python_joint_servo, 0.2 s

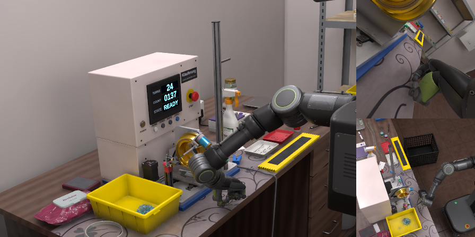R joints 92 13 46 63 -92 -90 149, 518 -176 14, -2 -11 -99, -15 -98 12, 1, tips 19 33 96, 24 52 101, 6 50 71, -12 46 64, -26 44 58. Torso joints 748. Camera -223 962 763, 60 -73 -32, -79 -61 -6
arm.servo_j([1.602, 0.227, 0.808, 1.106, -1.597, -1.563, 2.605])
arm.gripper.move(0.001)
arm.move_thumb(0.019, 0.033, 0.096)
arm.move_index(0.024, 0.052, 0.101)
arm.move_middle(0.006, 0.050, 0.071)
arm.move_ring(-0.012, 0.046, 0.064)
arm.move_little(-0.026, 0.044, 0.058)
torso.move(0.748)

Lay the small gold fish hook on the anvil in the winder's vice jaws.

arm.servo_j([1.601, 0.227, 0.808, 1.106, -1.597, -1.563, 2.604])
arm.move_thumb(0.019, 0.034, 0.096)
arm.move_index(0.023, 0.051, 0.100)
arm.move_little(-0.026, 0.044, 0.059)
